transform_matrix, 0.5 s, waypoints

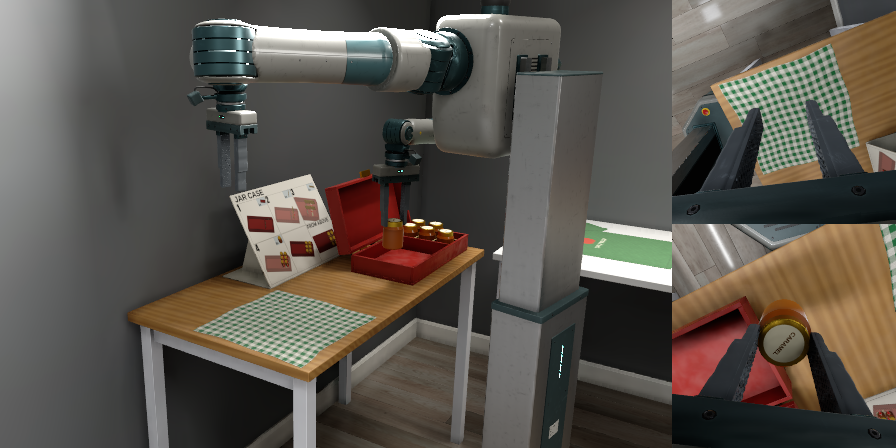R 398 -100 211, 1 1 -100, 38 93 1, 51. L 428 451 396, 0 0 -100, 100 -3 0, 46. Base. Camera -736 1334 700, 66 -70 -26, -72 -69 1
right matrix: -0.926 0.379 0.006 0.398 0.379 0.926 0.009 -0.100 -0.002 0.011 -1.000 0.211; gripper: 0.051
left matrix: 0.032 0.999 0.001 0.428 0.999 -0.032 0.000 0.451 0.000 0.001 -1.000 0.396; gripper: 0.046
base: 0.000 0.000 0.000

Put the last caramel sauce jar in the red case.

right matrix: -0.892 0.452 0.002 0.429 0.452 0.892 0.003 -0.264 0.000 0.004 -1.000 0.295; gripper: 0.038
left matrix: 0.032 0.999 0.001 0.428 0.999 -0.032 0.001 0.452 0.001 0.001 -1.000 0.396
